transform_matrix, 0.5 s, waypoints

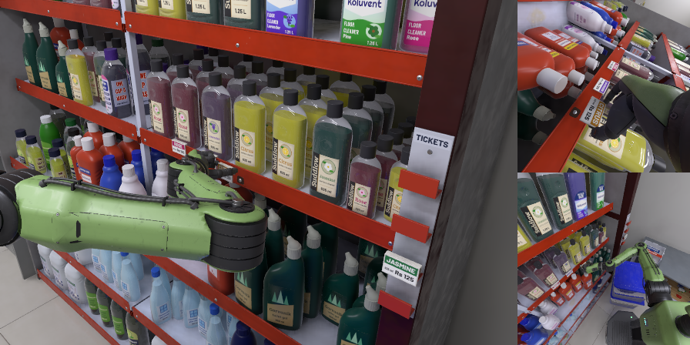R 534 -380 41, 77 -59 -24, 59 80 -7, 37, tips 16 12 125, 15 82 125, 7 45 63, -10 43 56. Base. Camera -418 -633 534, 87 15 -46, 17 -99 0
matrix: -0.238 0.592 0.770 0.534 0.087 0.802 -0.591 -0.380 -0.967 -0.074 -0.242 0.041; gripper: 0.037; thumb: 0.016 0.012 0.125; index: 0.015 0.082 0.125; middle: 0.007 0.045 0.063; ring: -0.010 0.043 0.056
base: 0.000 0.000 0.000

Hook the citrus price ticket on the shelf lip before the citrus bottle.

matrix: -0.196 0.531 0.825 0.563 0.094 0.847 -0.523 -0.409 -0.976 -0.024 -0.216 0.041; gripper: 0.022; thumb: 0.017 0.025 0.123; index: 0.016 0.070 0.125
